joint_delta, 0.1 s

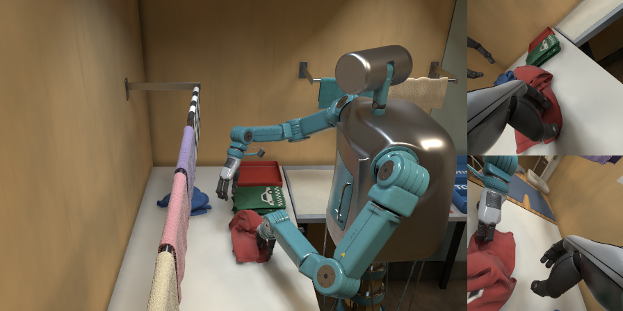R joints 42 46 -41 104 69 -67 -18, 480 -197 162, 0 0 -100, 56 83 0, 39, tips 15 20 124, 21 74 125, 4 74 125. L joints 33 19 -66 100 38 -58 -7, 351 -39 27, 1 0 -100, -31 95 0, 33, tips 15 -23 124, 21 -71 125, 4 -71 125. Torso joints 357. Base. Camera 467 1136 986, 0 -89 -45, -100 0 0

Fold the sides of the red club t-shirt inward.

R500500500500500500500499t500500500i500499500m500500500 L498499499492502506496501t500500500i500499500m500500500 B500500500
